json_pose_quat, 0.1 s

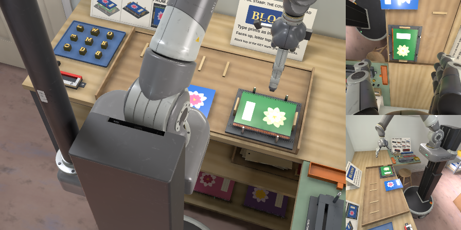R 522 -234 292, -5 1 -100, 100 -1 -5, 152, tips 0 -97 173, 30 94 176, 0 94 176, -30 94 176. Base. Camera -469 -213 1303, 56 19 -81, 31 -95 -1
{"arm": {"position": [0.522, -0.234, 0.292], "rotation": [0.022, -0.711, -0.703, 0.014], "gripper": 0.152, "thumb": [0.000, -0.097, 0.173], "index": [0.030, 0.094, 0.176], "middle": [0.000, 0.094, 0.176], "ring": [-0.030, 0.094, 0.176]}, "base": [0.000, 0.000, 0.000]}

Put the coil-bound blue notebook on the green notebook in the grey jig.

{"arm": {"position": [0.521, -0.227, 0.288], "rotation": [0.009, -0.696, -0.718, 0.011]}}
